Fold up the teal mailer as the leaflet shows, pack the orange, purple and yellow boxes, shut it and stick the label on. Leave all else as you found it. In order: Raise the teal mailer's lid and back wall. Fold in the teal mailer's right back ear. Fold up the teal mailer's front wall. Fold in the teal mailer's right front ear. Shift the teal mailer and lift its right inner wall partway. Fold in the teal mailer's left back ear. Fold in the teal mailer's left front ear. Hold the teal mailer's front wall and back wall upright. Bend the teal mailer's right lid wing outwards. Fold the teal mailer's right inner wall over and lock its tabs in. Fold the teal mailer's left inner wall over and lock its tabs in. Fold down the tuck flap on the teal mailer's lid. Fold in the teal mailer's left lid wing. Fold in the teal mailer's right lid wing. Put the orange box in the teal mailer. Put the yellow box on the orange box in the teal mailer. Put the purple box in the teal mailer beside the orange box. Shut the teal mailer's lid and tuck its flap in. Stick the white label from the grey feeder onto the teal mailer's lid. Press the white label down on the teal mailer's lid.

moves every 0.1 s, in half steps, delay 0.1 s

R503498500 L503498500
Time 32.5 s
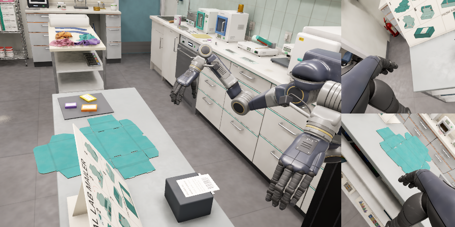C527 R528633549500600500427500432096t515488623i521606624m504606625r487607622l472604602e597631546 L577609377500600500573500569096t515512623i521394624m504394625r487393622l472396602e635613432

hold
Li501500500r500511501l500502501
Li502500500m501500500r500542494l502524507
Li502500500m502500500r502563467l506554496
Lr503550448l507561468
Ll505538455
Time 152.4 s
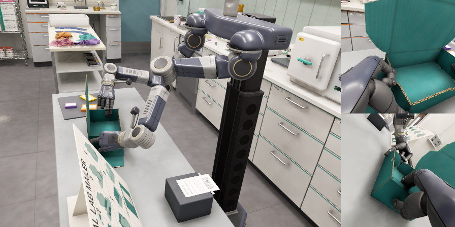C527 R438656540494592461520463409004t516544622i523562624m507563624r490543556l478541551e500638609 L450658490483565574598508516086t514512622i521458564m497366617r490462559l476425609e501589516

R504498489514498498500t502525487i499492497m500487494
R504500486527496498500t501521490i500494498m500489495
R505506488524498497500t501518492i500496499m500490496
R505512490514498498500t500517492i500497499m500492496
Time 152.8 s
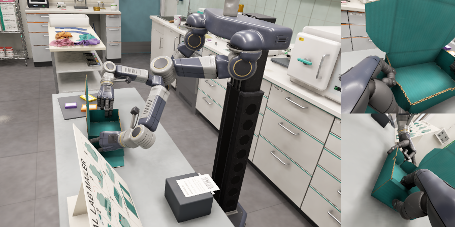C527 R438656540495596471521473406004t515543622i523562624m506563624r490543556l478541551e497637609 L450658490483565574598508516085t514512622i521458564m497366617r490462559l476425609e501589516

R505510490507498499500t500516493i500498499m500493497e490494504
Rt500515493 L504512505
Rt500516493i500497499m499492497
Rt500515494
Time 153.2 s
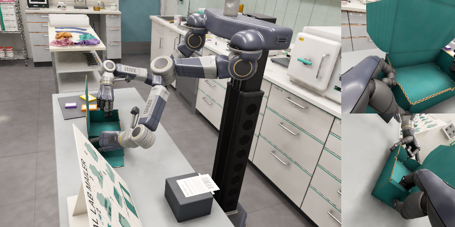C527 R438657540495597476521478405005t515543622i523563624m507563624r490543554l478541551e496635609 L450658490482565574598508517085t514512622i521458564m497365617r490462559l475425609e501589516

Lt498508497m500491494l497508500
Ri500497500m500493498 Lt497517493m500485488l494511501
Rt499515494 Lt498517492m500485488
Rt499514494 Lm500488488l493508501
Lm500495495
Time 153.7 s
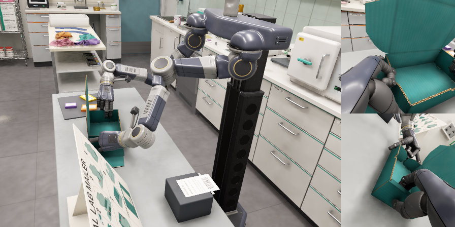C527 R438657540495597476521478405005t515543623i524563624m506563624r490543554l478541551e496636609 L449658490482566573598508516096t512523618i521458564m497352607r490462559l477430609e501589516

Lm500499499l494505500
Lt500501499
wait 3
R500500497500500500500
hold
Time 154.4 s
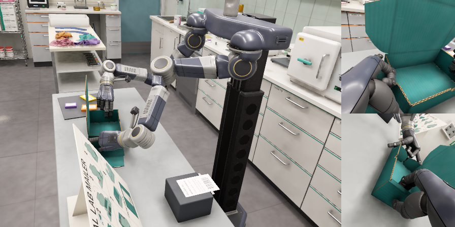C527 R438657540495597476521478405005t515543623i524563624m506563624r490543554l478541551e496636609 L449658490482565573598509516096t511531613i521458564m497348603r490462559l477432609e501589516

R502500496t499514494i499496499m499491497
hold
hold
R502498499500500500500
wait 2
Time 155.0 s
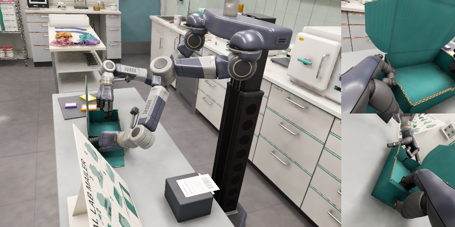C527 R437656540495597475521477405005t515543623i523563624m506563625r490543555l478541551e496636609 L449658490482565574598508516096t511531613i521458564m497348603r490462559l478433609e501589516

hold
Rt500511496i500497499m500493497 L506502498
Rt500504499i500499500m500497499 L506494489
Rt500499500i500501500m500501500 L514488461l494504500
Rt500500499i499500500m500499500 L521484436l497505500
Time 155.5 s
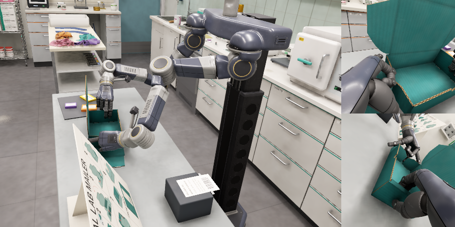C527 R437656540495597475521477405006t515542623i523563625m506564625r490543555l478541551e496636609 L450657488483565574598507516096t511531613i521458564m497348603r490462559l473436610e501589516

Ri500499500m500499500 L526482427m502500500
Rt500502500i500499500 L524484431m505499499e497500442
Rt500502500 L517490459m506499499
L505494488t499500500
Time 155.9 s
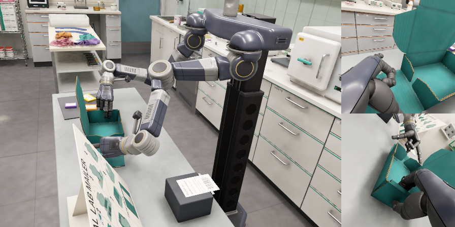C527 R437656540495597475521477405009t515541623i523564625m506565626r490543555l478541551e496636609 L454653473483565574598507516096t511531613i521458564m500347603r490462559l472440609e500590505

Rt500503499i500498499m500498499 Lm503500500
Rt500504499m500497499 Lt500499501
hold
Rt500504499 Lm500499499
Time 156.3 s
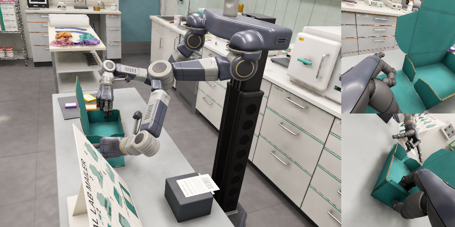C527 R437656540495597475521477405008t515541623i523564624m506565625r490543556l478541551e496636609 L455653473484565574598507516096t511531614i521458564m504347603r490462559l472440609e500589503

R503500500504498499500t500504498
R504500499506498498500t500505498m500497499r500500499 L503498500
hold
Ri500498500
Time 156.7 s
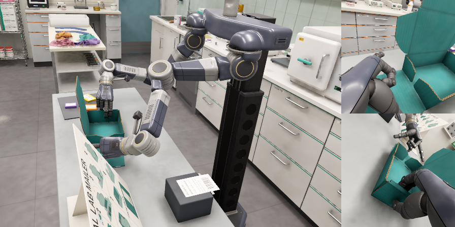C527 R437656540496597478521479405007t514542623i523563624m506564625r490543555l478541551e495635609 L455653473483565574598507516096t511530614i521458564m504346602r490462559l472440609e500589503

L503500500
Rt501505498
Rt501501500i500501500r500497510l501498508
Rt501500500r500497508l501498506
Rr499499505l500499504
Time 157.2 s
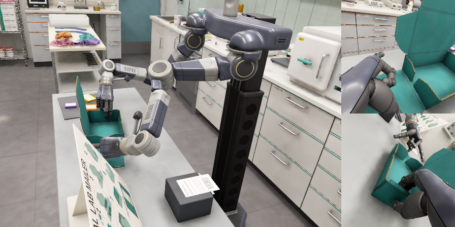C527 R437656540496597478521479405007t515541623i523564625m506564625r491541560l479540555e495635609 L455653473483565574598507516096t511530614i521458564m504346602r490462559l472440609e500589503

Rl500501499
R504506499m500498499r500501499
R507516496
R509524495r500500499l500500499
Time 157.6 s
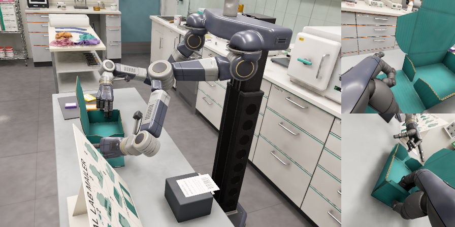C527 R438656540495597477521479405009t515540623i523564625m506564625r490541561l479540556e495635609 L455653473483565574598507516096t511530614i521458564m504346602r490462559l472440609e500590503

R507528496t500502499m500499500
R506532498m500499500
R507536499
R507540499
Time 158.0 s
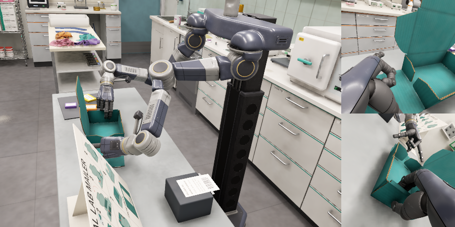C527 R438657539493597476521478405010t515539624i523564625m506563625r490541560l478540555e496636609 L455653473483565574598507516096t511530614i521458564m504346602r490462559l472440609e500590503

R507544499
hold
R507544499
hold
hold
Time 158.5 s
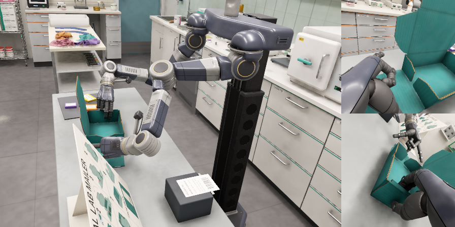C527 R437657539492596475522477405010t515539624i523564625m506563625r490542559l478540555e496636609 L455653473483565574598507516096t511530614i521458564m504346602r490462559l472440609e500590503

R507538499
R508534501
R507528499
R507522499
R507516499
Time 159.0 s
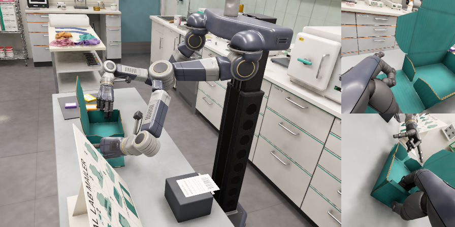C527 R437657539493597476522478405010t515539624i523564625m506563625r490542560l478540555e496636609 L455653473483565574598507516096t511530614i521458564m504346602r490462559l472440609e500590503

R507512499r500500501
R507510499
hold
Rt501503500
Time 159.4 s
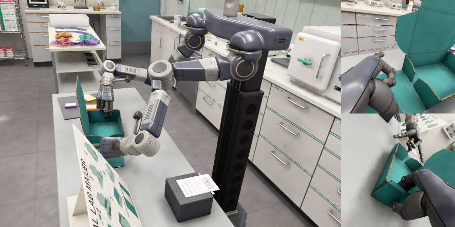C527 R438657539494597477521479405010t514539624i523564625m506563625r490541560l478540555e496636609 L455653473483565574598507516096t511530614i521458564m504346602r490462559l472440609e500590503

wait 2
Rt501503499
Rm500499500
hold
R507512499
R507516499
R506520498
R507524499
R507528499
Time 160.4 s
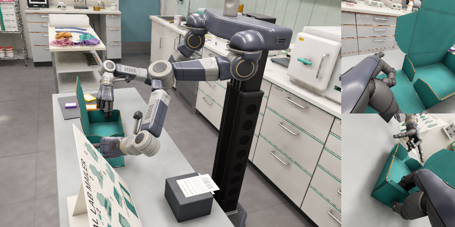C527 R438657539494597477521478405010t515539624i523564625m506563625r490542560l478540555e496636609 L455653473483565574598507516096t511530614i521458564m504346602r490462559l472440609e500589503

R507532499
R507536499
R507542499
R507544499
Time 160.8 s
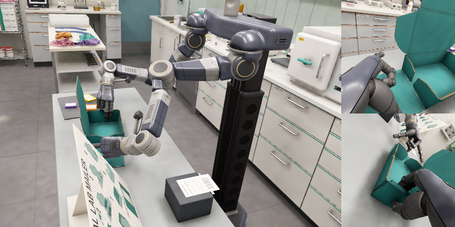C527 R438657539493597476521478405010t515539624i523564625m506563625r490542560l478540555e496636609 L455653473483565574598507516096t511530614i521458564m504346602r490462559l472440609e500590503

R507544499
hold
hold
R507538499t500502500
R507532499t499500500r500500501
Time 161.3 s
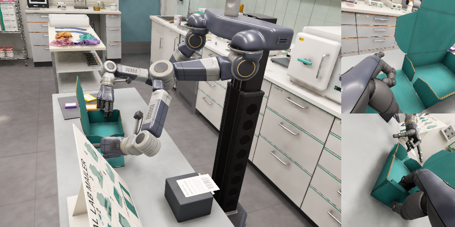C527 R437657539492596475522477405010t515539624i523564625m506563625r490542560l478540555e496636609 L455653473483565574598507516096t511530614i521458564m504346602r490462559l472440609e500590503

R507528499t500501500i500498500
R507522499t500501500i500496500
R507516499i500495500r500500501
R507512499i500496500
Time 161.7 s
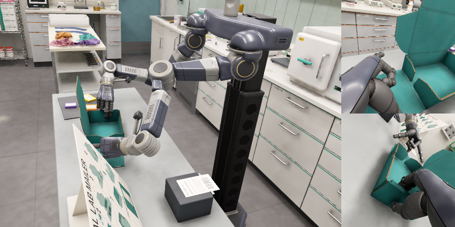C527 R438657539493597476521478405009t515538625i523562625m506563625r490542559l478540555e496636609 L455653473483565574598507516096t511530614i521458564m504346602r490462559l472440609e500590503

R507510499
Rt501502499i500497499
Ri499496499
hold
Rt501500500i500499500m500496500r499498507l501499505
Ri500501500
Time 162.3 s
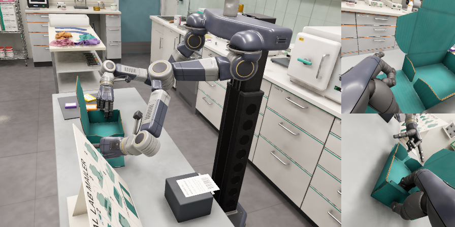C527 R438657539495597477521478405009t515538624i523560625m506563625r491542559l478540555e496636609 L455653473483565574598507516096t511530614i521458564m504346602r490462559l472440609e500590503

Rt501502499i500499499m500499499
Rt501510497i499495499m500496498r500500501l500500499
Rt502517494i499491497m500492496r500501498l500500497
Rt502518493i499490497m500491496r500500497l501500497
Ri499490497m500491496r500500497l501501497
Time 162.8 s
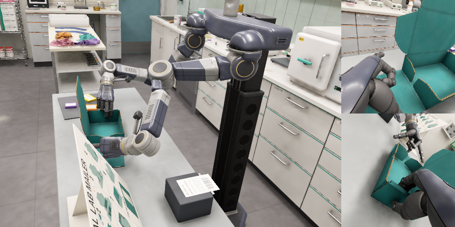C527 R438656539495597477521478405006t515539624i523560625m506561625r490541563l479539558e496636609 L455653473483565574598507516096t511530614i521458564m504346602r490462559l472440609e500590503

Rt502518493r500501497
Ri498492497m499493497l500500498
R504516499r500501497l500500498
R503520500
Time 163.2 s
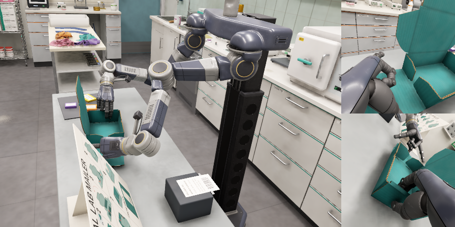C527 R438657539495597477521479405004t515539624i524558625m506559624r490542560l479540555e496636609 L455653473483565574598507516096t511530614i521458564m504346602r490462559l472440609e500590503

R503524500m500494498r500501498l500501498
R504528499
R504532499
R504536499m500494497r500499499l500501498
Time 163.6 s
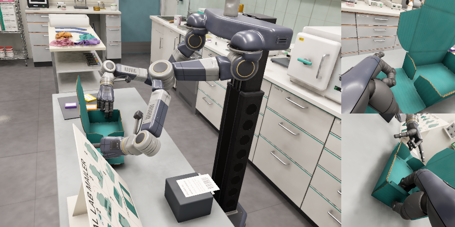C527 R438657539494597477522479405004t515539624i523558625m506559624r490545558l478541553e496636609 L455653473483565574598507516096t511530614i521458564m504346602r490462559l472440609e500590503

R504540499
R504542499
hold
hold
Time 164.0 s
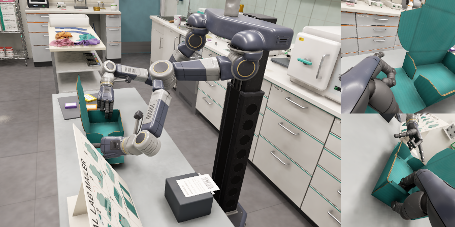C527 R438657539493597476522478405004t515539624i523558625m507559624r490545558l478541551e496636609 L455653473483565574598507516096t511530614i521458564m504346602r490462559l472440609e500590503

hold
hold
hold
hold
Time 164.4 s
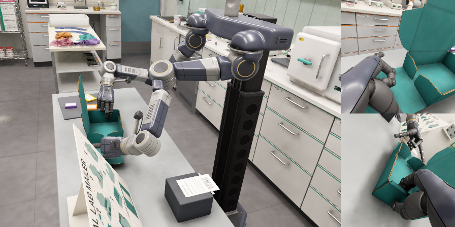C527 R438657539493597477522479405004t515539624i523558625m507559624r490545558l478541551e496636609 L455653473483565574598507516096t511530614i521458564m504346602r490462559l472440609e500590503

hold
hold
R504534499t501514495i499494498m499495498r500499499 L514494501486504496500
R504528499t500505498i500498499m500498499r500499500 L530486503472506495500
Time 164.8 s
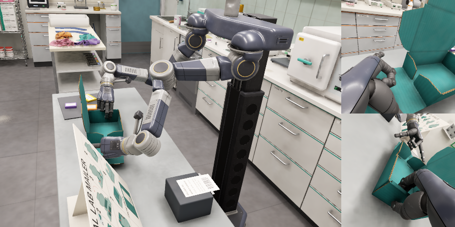C527 R438658539493597477522479405004t515539624i523558625m507559624r490545558l478541551e496636609 L455653473483565574598507516096t511530614i521458564m504346602r490462559l472440609e500590503

R504522499t500499500i500501500m500501500r500500501 L535482507468508494500
R504516499t500498500i500502500m500502500 L535484507468508494500
R503512500t500498500i500504500m500504500 L538486504468508494500e507496547
R501506502502502496500t500497500i500505500m500505500 L544488502468510494500e508498546
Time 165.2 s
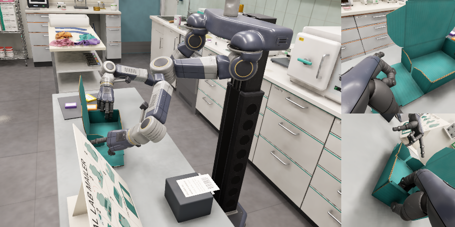C527 R438657539494597477522479405008t515536624i523559625m507560624r490545558l478542551e496636608 L463650473490581558599505510096t511530614i521458564m504346602r490462559l472440609e500589514

R501500502t501490500i500506501m500506501r500499502l500499503 L553490496469510495500e510506539
R501496502m500504501r500497504 L562496491469508495500e513516536
R500490500500502497500t500494500r500495507l501498506 L576504484468508494500e515526527
R502484499i500501500r500496507l500499503 L588510476468510494500e516536518
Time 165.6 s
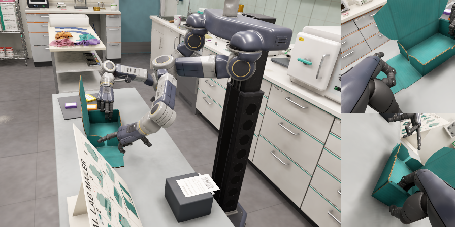C527 R438657539495597478521479404022t515528624i523566625m507567625r490544560l478541553e496636608 L474649471497593537600503503096t511530614i521458564m504346602r490462559l472440609e503590524

R503474497i500501500r500499503l500500502 L593514472469508495500e516542510
R503464497r500500501l500500502 L593516472471508494500e518546505
R505450496500504500500 L593516472471508494500e518544503
R506442495500510500500 L587514475472508495500e518542500
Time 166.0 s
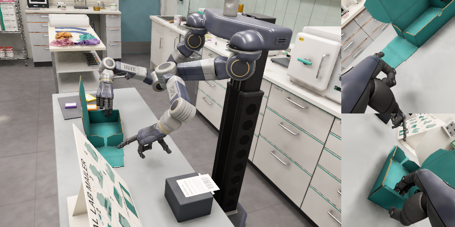C527 R438652539496597478520479404025t515527624i523567625m507567625r490541566l478540557e494634608 L494652465502599513600498496096t511530614i521458564m504346602r490462559l472440609e507598527

R509452492502520499500l501500502 L555508484483504496500
R515468490502530496500
R515482487502534496500 L504502499499500498500
R512488487502536496500
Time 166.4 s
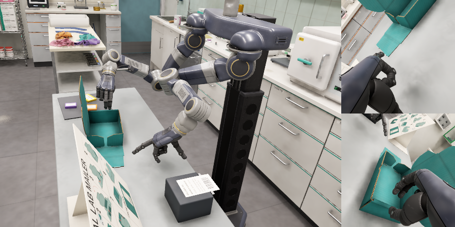C527 R440642537494598480506480402025t515527624i523567625m507567625r490540566l479539559e494635608 L506653461505600500600495493096t511530614i521458564m504346602r490462559l472440609e509604527

R514490488502536496500 L500500500
R516490488500534497500
R515490487500534497500
R515492487502536496500
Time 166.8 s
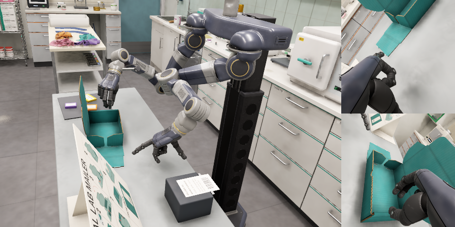C527 R442639535492598482479481404025t515527624i523567625m507567625r490540566l479539560e499638607 L506654461506600499600494493096t511530614i521458564m504346602r490462559l472440609e509604527

R515492487503536497500 L503500500
R514494488503534497500
R515494487502534496500e505504493
R515494487502534496500
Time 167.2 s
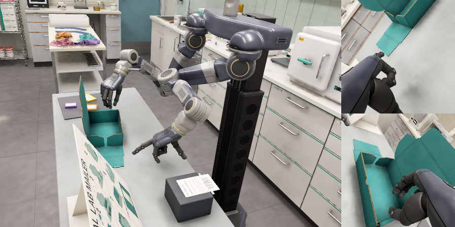C527 R445638532490599486453483413025t515527624i523567625m507567625r490540566l479539560e503640604 L506654461506600499600494493096t511530614i521458564m504346602r490462559l472440609e509604527

R515496487502536496500
R515500487502536496500
R515502487502534496500
R517504486503534495500
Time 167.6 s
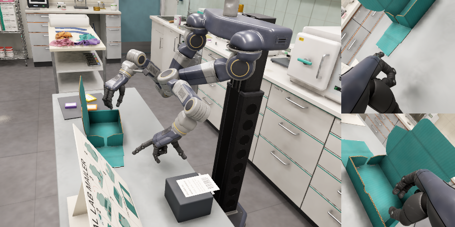C527 R448637529491599490431486429025t515527624i523567625m507567625r490540566l479539560e503641601 L506654461506600499600494493096t511530614i521458564m504346602r490462559l472440609e509604527

R517506486505536496500
R515508484503536497500
R515512484502534496500
R517514486503534495500
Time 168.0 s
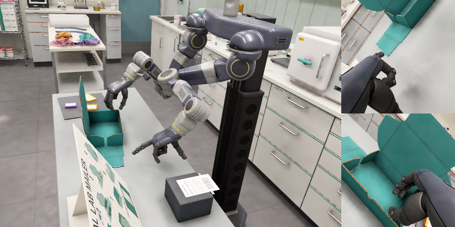C527 R451639526492600494414490450025t515527624i523567625m507567625r490540566l479539560e503640597 L506654461506600499600494493096t511530614i521458564m504346602r490462559l472440609e509604527

R518514487503534495500
R517514486503532495500
R511508491503520497500
hold
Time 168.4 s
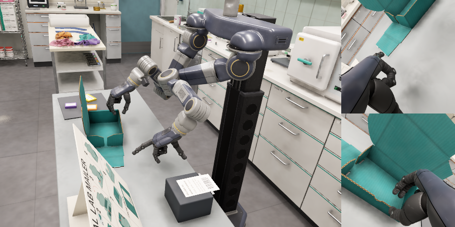C527 R454642523495600498404495473025t515527624i523567625m507567625r490540566l479539560e502639591 L506654461506600499600494493096t511530614i521458564m504346602r490462559l472440609e509604527

hold
hold
hold
R503514500
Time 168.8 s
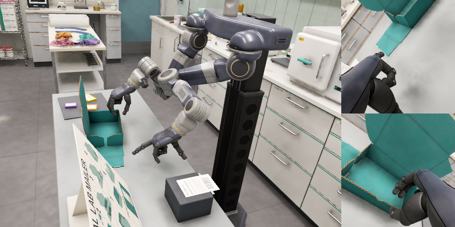C527 R455642522495600499403495476025t515527624i523567625m507567625r490540566l479539560e502639590 L506654461506600499600494493096t511530614i521458564m504346602r490462559l472440609e509604527

R503528497
R503532497
R502530499
R502530499
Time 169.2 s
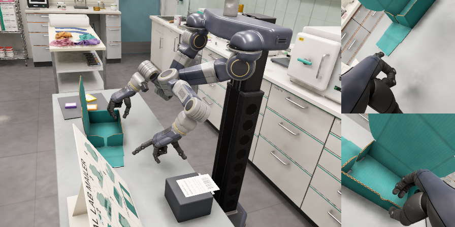C527 R455647522495600499403495476025t515527624i523567625m507567625r490540566l479539560e504640591 L506654461506600499600494493096t511530614i521458564m504346602r490462559l472440609e509604527

R502528499
R502518499
hold
hold
